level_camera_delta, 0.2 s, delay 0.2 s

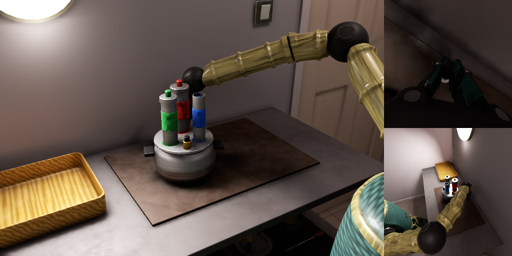R -62 648 1281, -28 93 25, 68 1 73, 17. Base. Camera 702, -1 45 89, 100 2 0

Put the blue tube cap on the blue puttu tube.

R502477497500500500483 B500500500
